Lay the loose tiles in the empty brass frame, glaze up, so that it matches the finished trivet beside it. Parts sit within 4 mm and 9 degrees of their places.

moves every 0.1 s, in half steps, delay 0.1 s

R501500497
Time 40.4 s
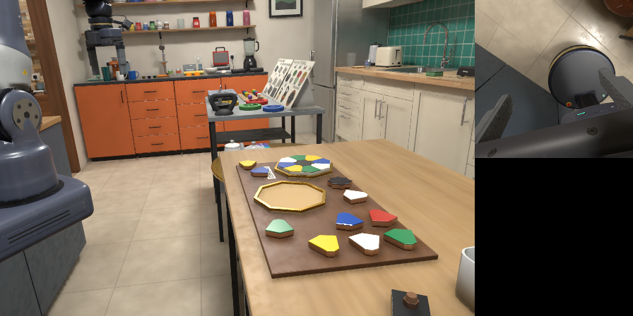C519 R399515520500600499589500454110e383437439

B501495500
B504482500
R504498498 B508467500
B510459500
B510460500
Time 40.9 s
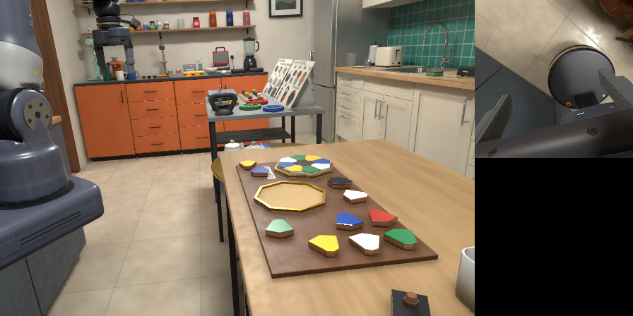C519 R411515516500600499589500454110e395437436

B507470500
B504486500
hold
hold
hold
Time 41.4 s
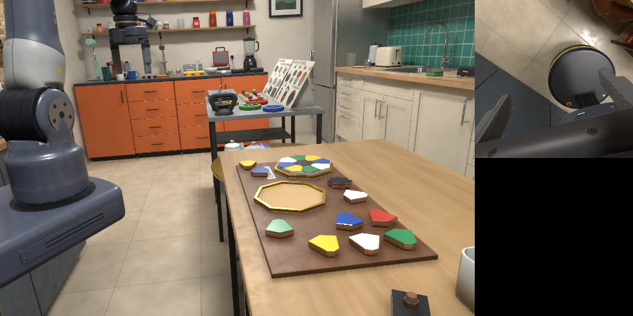C519 R418515515500600499589500454110e403437434

hold
hold
hold
R514500492500498500460
R532502482500496500460
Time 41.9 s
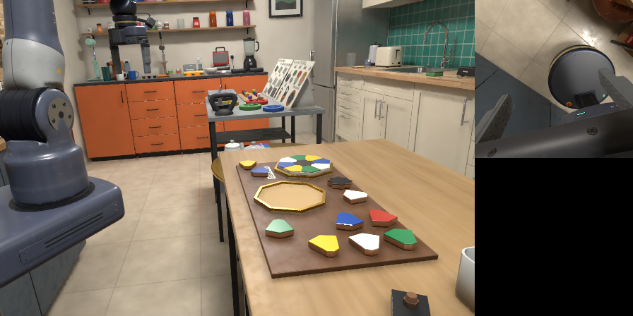C519 R420515514500600499589500454104e403437434

R553506471500496500460
R571512463500494500500
R579518460500492500500
R582522459500492500500
R583528456500492500500
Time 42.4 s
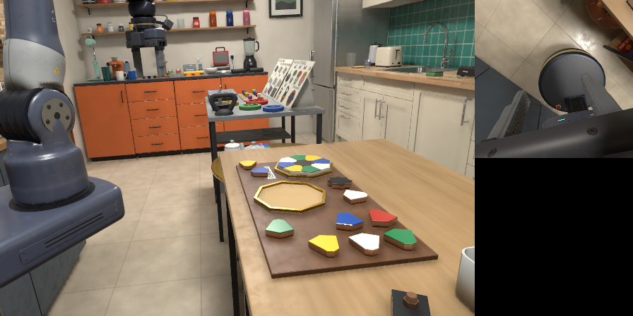C519 R438519505499600499592501460064e406437431

R583534456501492497500
R582536459501492497500
R582540459499492498500
R584544458499492498500
R582548457499492498500
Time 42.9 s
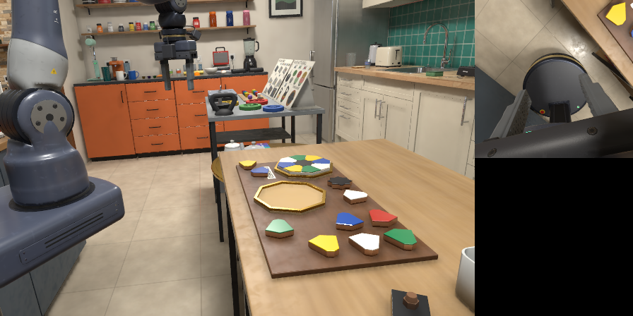C519 R464531493500600500595500468064e413438432

R582552457500492500500
R581554459500492500500
R581556459499492498500
R581560459499492498500
R584566458499492498500
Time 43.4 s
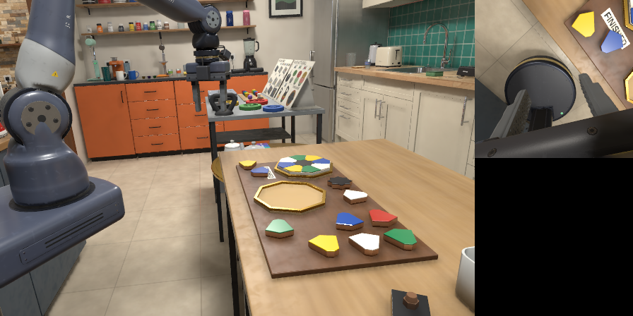C519 R484545482499600500597501475064e428443437

R582568459499492498500
R579568460501494497500
R575568462501494497500
R559554471499494498500
R540536481
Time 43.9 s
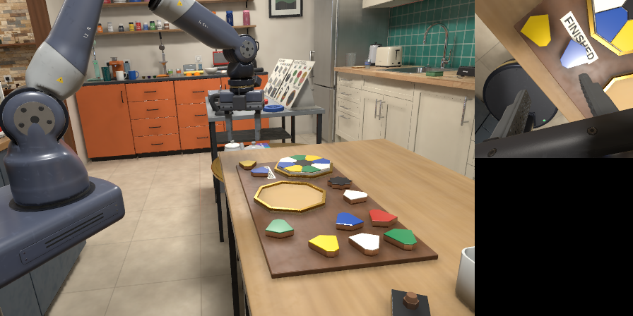C519 R504563472499600500598501481064e446452440

R518516490
R505504496
hold
hold
hold
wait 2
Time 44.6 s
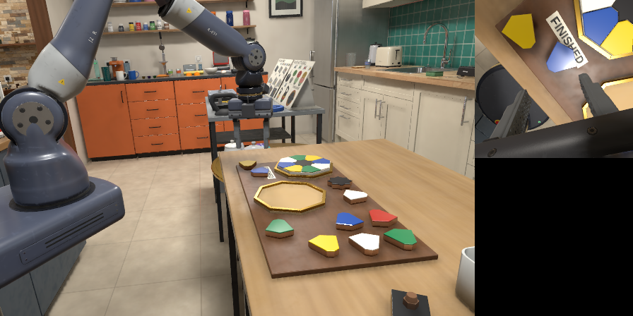C519 R506565471500600500598500482064e448454441

R498498501
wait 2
R499498498
hold
R496498500 B500499500
R491500499 B501497500
R487500499 B503495500
R487500501 B503494500
R492500501 B502496500
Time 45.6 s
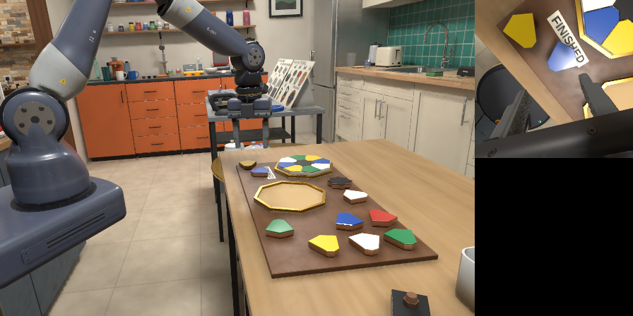C519 R506565471500600500598500482064e449453440

hold
hold
hold
hold
R506522500
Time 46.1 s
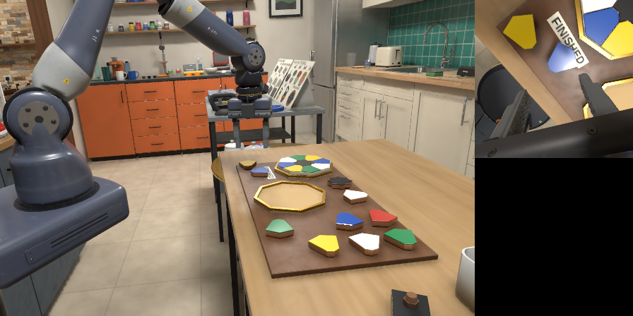C519 R506565471500600500598500482064e449453440

R515544500
R518558501
R514562503
R510558502
R504546500
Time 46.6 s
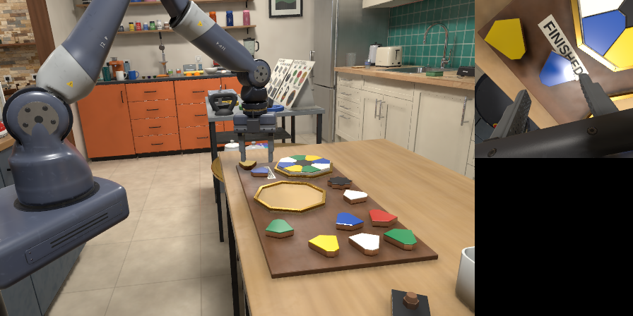C519 R510579472500600500598500481064e458461445

R499528498
R499512498500498500460
R500502500500498500460
R502498499500500500460
R499498498502500499460
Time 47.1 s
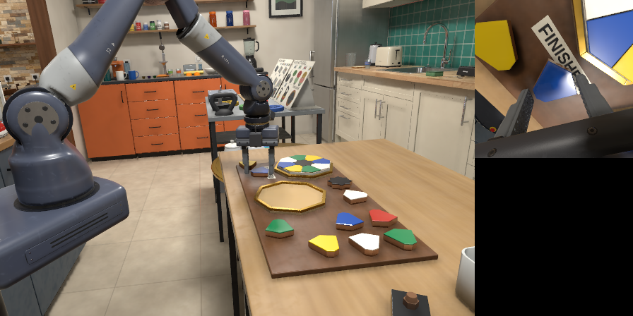C519 R510584472500600500598500482049e460463446

R499498498502500499490
R499498498500500500490
R500498500500500500490
hold
hold
hold
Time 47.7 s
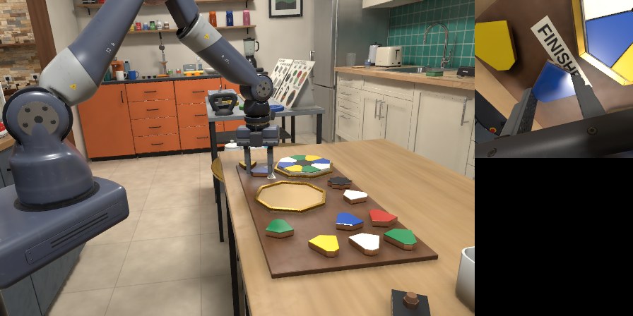C519 R511584472500600500598500482047e460463445

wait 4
R499482498
R500466496
R510460483500502500500
R526464463
R545470437500504500500
R559478419500506500500
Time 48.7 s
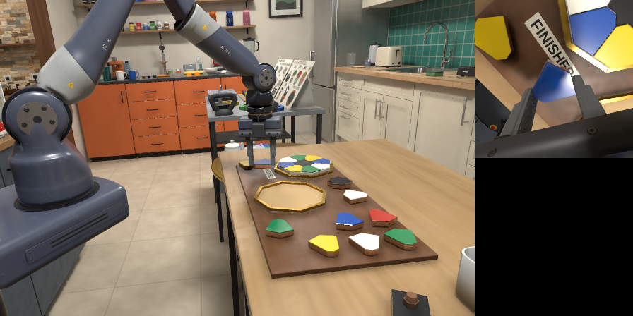C519 R515576466500600500598500481047e459460439

R567488407498506501500
R570496403498506501500
R570506403499506498500
R564512410499504498500
R549514431499504498500
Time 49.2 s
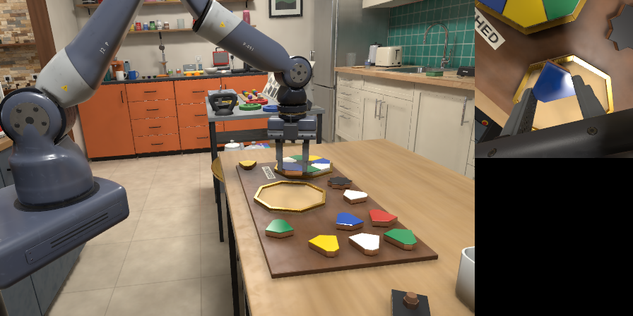C519 R533575441499600500597501475047e469466427

R533514454
R515508479
hold
hold
R497498499
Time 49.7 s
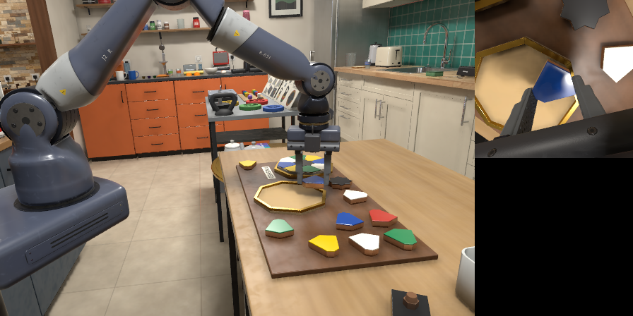C519 R540577433500600500597500474047e472469424

hold
R497504499
R496510502501502502500
R494512500
R493510499
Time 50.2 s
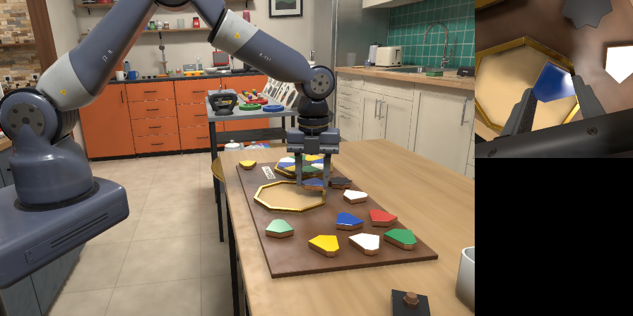C519 R539579433499600500596501473047e473470424

R496512500
R498512501
R500510500
R500508500
hold
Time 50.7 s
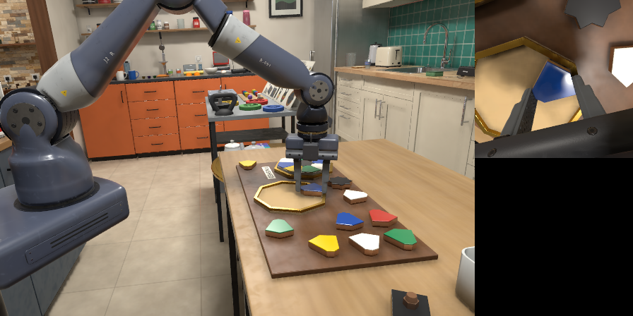C519 R539583433499600500596501473047e474471424

hold
hold
R500500500500500500510
R500500500500500500507
hold
R497498499
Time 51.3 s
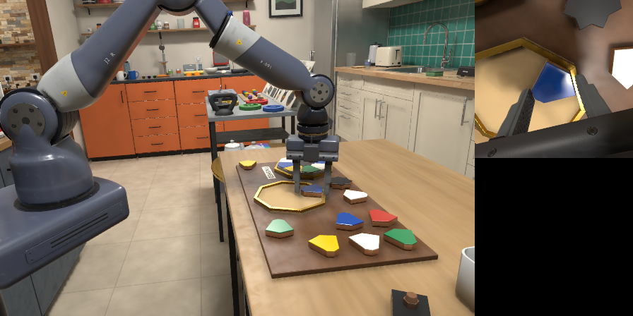C519 R539583433499600500596501473054e474471424

R497490499
R497480499
R524472496500506500509
R570472490500518500500
R601480483500526500500
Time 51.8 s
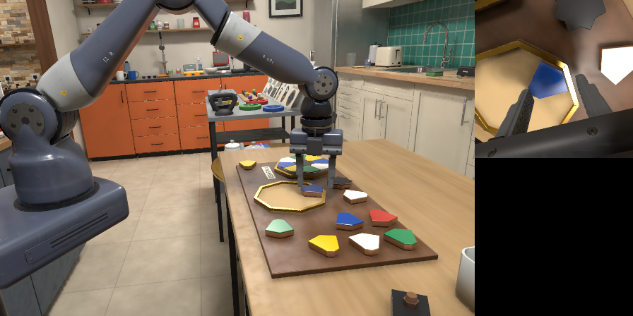C519 R546578432499600500595501467064e476474424

R610492482500528500500
R586498488499522498500
R541500494499512498500
hold
hold
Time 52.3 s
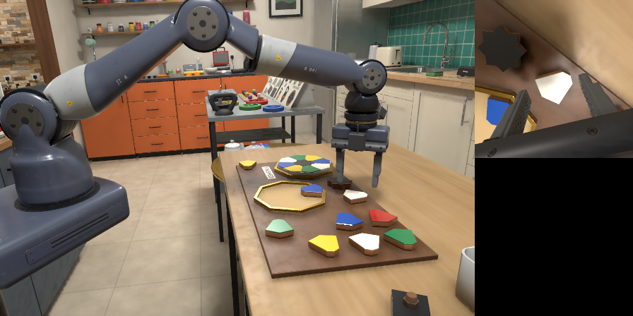C519 R564577429499600500588501453063e485489422

hold
hold
R498514501
R496528502
R496530500500498500500
R497524499
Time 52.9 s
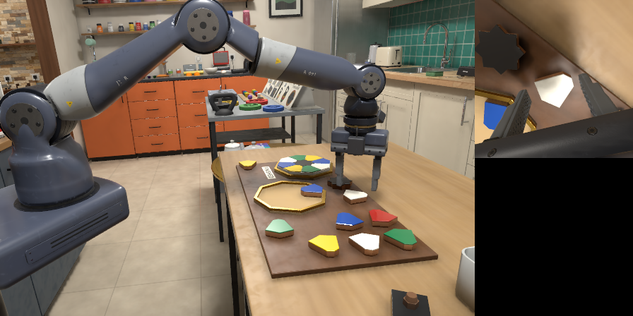C519 R564581429499600500588501453063e486491423

R497514499
R498506501502500499460
R500500500502500499460
R501498497500500500460
R499498498499500498460
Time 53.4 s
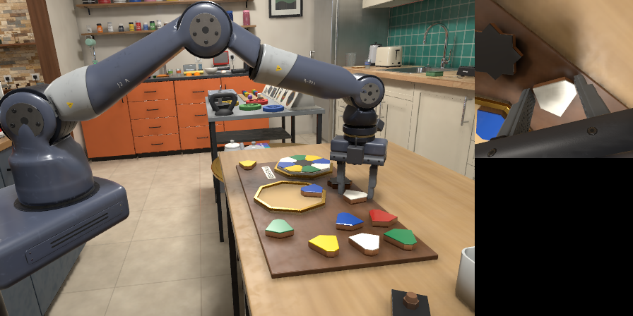C519 R564584429499600501589501454048e486492422

R498498501499500498490
R498498501500500500490
R498498501500500500490
hold
hold
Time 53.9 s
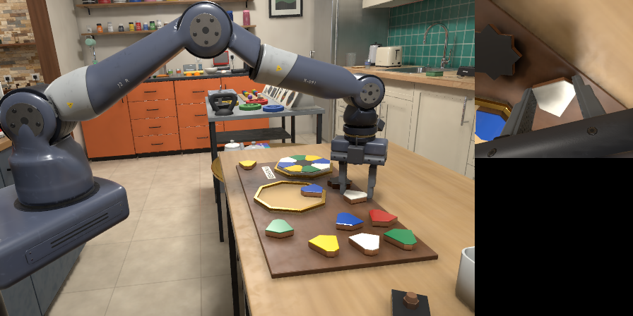C519 R564584429500600500589500454047e486492422

R497482499
R496466500500502500500
R478458505500508500500
R457462512500514500500
R429466521500524500500
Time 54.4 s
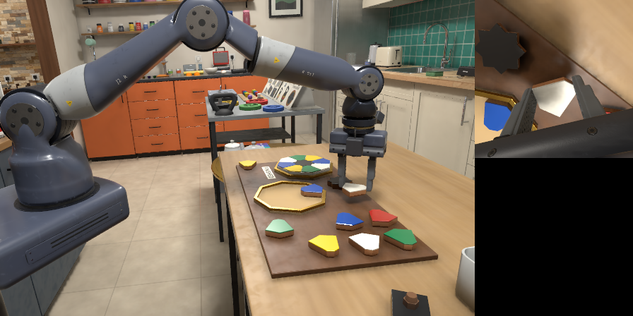C519 R559577430500600500586500449047e482483423

R403476528501534502500
R390486531501538502500
R384496534501540502500
R388504532501538502500
R393512530498536501500
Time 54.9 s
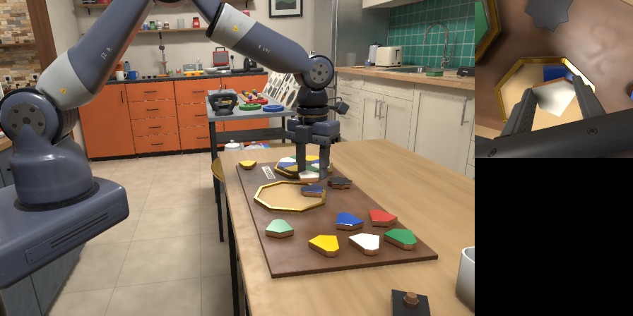C519 R530574439500600501563500422047e466462427

R419514523498528501500
R446512516501520502500
R473508507
hold
hold
